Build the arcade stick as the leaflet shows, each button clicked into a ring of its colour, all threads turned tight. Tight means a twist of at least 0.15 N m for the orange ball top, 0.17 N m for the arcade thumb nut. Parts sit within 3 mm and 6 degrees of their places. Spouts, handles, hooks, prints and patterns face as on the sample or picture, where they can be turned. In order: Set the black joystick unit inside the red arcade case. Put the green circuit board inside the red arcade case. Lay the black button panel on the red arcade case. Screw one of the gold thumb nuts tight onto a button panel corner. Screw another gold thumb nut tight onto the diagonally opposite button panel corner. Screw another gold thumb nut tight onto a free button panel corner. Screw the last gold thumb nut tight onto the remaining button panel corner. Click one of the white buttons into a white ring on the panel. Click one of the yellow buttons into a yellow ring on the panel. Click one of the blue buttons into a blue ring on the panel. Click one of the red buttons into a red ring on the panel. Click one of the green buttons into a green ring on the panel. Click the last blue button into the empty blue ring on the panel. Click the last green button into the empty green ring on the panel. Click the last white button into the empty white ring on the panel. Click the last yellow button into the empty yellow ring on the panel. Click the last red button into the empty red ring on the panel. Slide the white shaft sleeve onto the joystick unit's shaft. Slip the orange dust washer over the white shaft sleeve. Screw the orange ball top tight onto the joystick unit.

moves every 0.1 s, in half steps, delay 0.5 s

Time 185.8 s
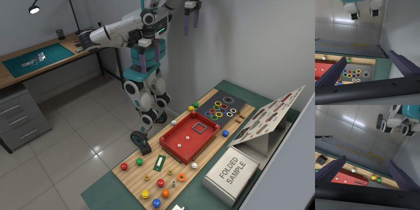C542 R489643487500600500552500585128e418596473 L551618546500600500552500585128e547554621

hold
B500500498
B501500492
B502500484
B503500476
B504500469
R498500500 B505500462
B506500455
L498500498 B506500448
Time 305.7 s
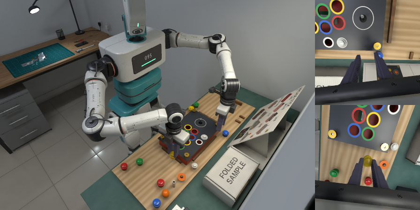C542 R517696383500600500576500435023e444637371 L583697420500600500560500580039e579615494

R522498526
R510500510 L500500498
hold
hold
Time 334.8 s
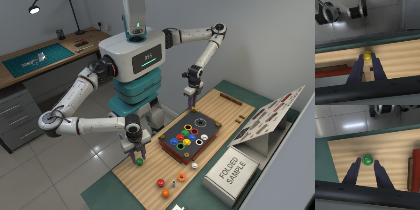C542 R472711380500600500588500548039e398635375 L550713475500600500571500570023e589615531

hold
hold
hold
hold
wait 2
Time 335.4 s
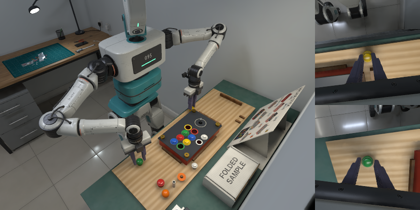C542 R472713381500600500588500548024e398635375 L550713475500600500571500570023e589615531

R500486498
R502470500e498486498
R514454504e512482492
R532448510
R560458516
R582472523
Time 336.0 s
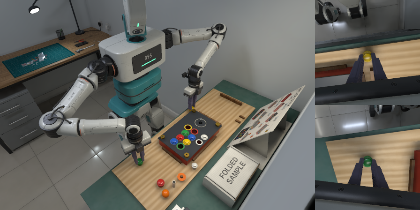C542 R472712381500600500588500548023e398635375 L550713475500600500571500570023e589615531

R592480525
R594482525
R592482527
R592482527
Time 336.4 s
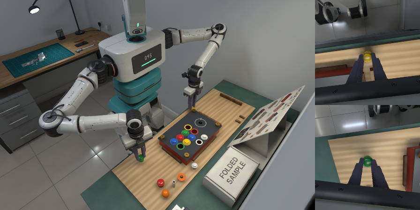C542 R477702382500600500588500548023e405633372 L550713475500600500571500570023e589615531

R592482525
R590484525
R582488523
R566496518
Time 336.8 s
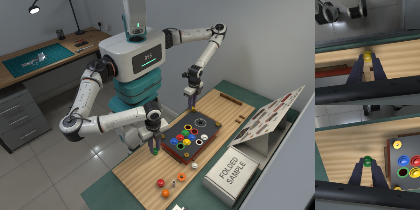C542 R497698388499600500588501548023e428635369 L550713475500600500571500570023e589615531

R540508512
R518516504
R504512500
R500504500
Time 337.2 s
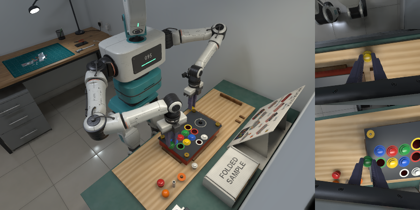C542 R517694393499600500588501548023e448635372 L550713475500600500571500570023e589615531

hold
hold
R500514500
R500526500
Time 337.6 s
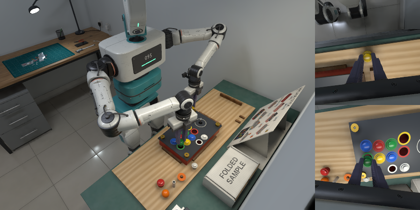C542 R525696395500600500588500548023e453636374 L550713475500600500571500570023e589615531

R500530500
R500530502
R500530502
R500528500
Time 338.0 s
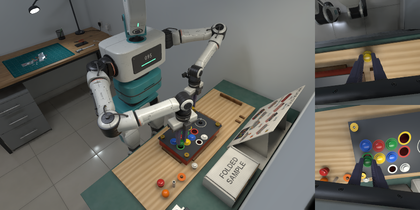C542 R525698395500600500588500548023e453636374 L550713475500600500571500570023e589615531

R500530500
R500536500
R500538500
L502502496
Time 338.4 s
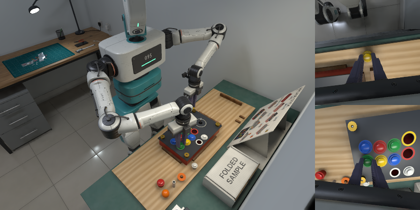C542 R525703396500600500588500548023e453639374 L550713475500600500571500570023e589615531

hold
hold
R500526500502500500510
R500514500502500500506
R500506500
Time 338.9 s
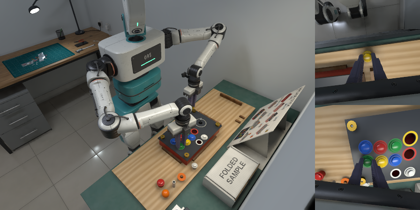C542 R525704396500600499588500548023e453639374 L549713475500600500571500570023e589615531

R500500500
R498498500
R500496500
R500486500
R502474496500500500505
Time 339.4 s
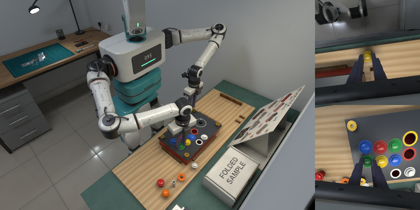C542 R525704396500600500588500548029e453639374 L550713475500600500571500570023e589615531

R512464480500496500500
R526462462500494500500
R540474442500492500500
R549492426500490500500
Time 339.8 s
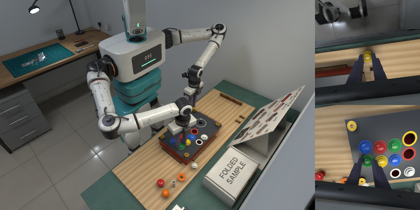C542 R525702396500600500588500548029e452639374 L550713474500600500571500570023e589615531

R551504422500488500500
R546514428498488500500
R532536452498490498500
R514556478498492498500
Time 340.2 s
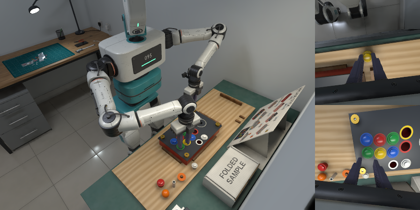C542 R530695388500600500586500552034e456634375 L550713474500600500571500570023e589615531

R504552492498494498500
R502532498498496500500
R500514502498498500500
R500504500
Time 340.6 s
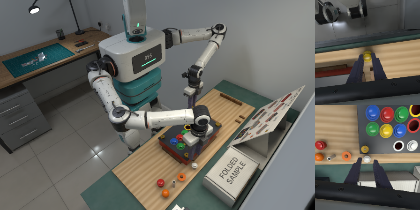C542 R539699374500600501581500558034e464633379 L550713474500600500571500570023e589615531

hold
hold
R500512502
R498524502
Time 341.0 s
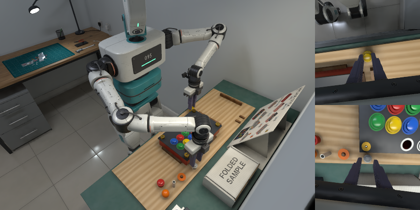C542 R540706373500600500579500561034e465637380 L550713474500600500571500570023e589615531

R498530502
R500526500
R500514500
R500504500
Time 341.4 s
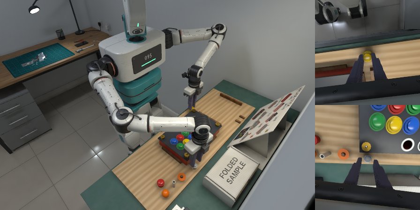C542 R540708373500600500579500561034e465637379 L550713474500600500571500570023e589615531

hold
R500500500500500500465
hold
hold
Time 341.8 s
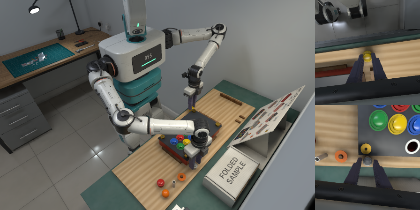C542 R540713373500600500579500561034e465639380 L550713474500600500571500570023e589615531

hold
hold
hold
hold
hold
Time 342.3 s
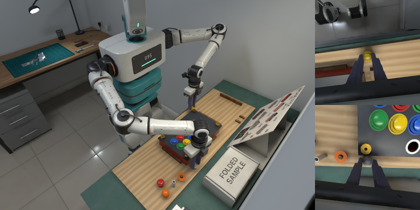C542 R540713373500600500579500561017e465639380 L550713474500600500571500570023e589615531

R500486500
R500468500
R500442500
R502426506
R510426528
R520438554
R527468576
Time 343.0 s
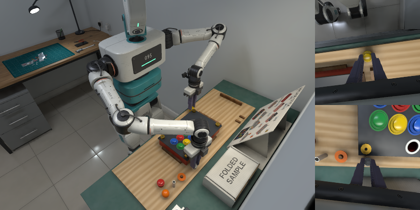C542 R540710373500600500579500561017e465638380 L550713474500600500571500570023e589615531

R529500588
R527516584
R525514572502500500500
R520510552
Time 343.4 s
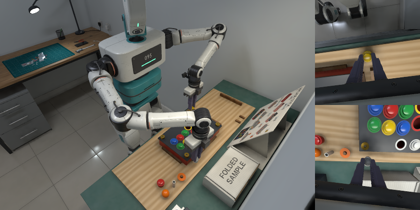C542 R542694379500600500579500561017e466631379 L550713474500600500571500570023e589615531

R512506532
R504502514
hold
R500500500
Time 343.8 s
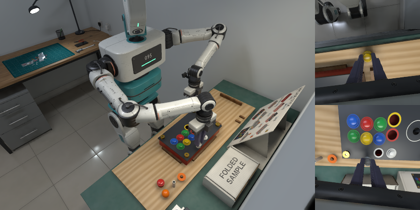C542 R547695395500600500579500561017e474632384 L550713474500600500571500570023e589615531

hold
R500504500
R500514500
R500526498
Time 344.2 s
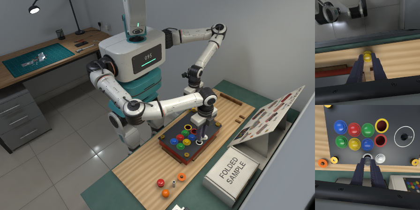C542 R549696401500600500579500561017e476633386 L550713474500600500571500570023e589615531

R500530500
R500530500
R500530500
R500530500
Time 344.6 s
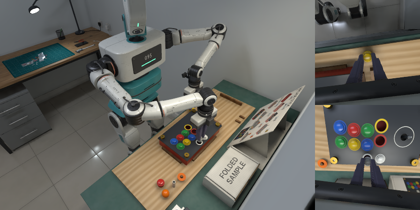C542 R549697401500600500579500561017e476633386 L550713474500600500571500570023e589615531

R500532500
R500540500
R498540500
hold
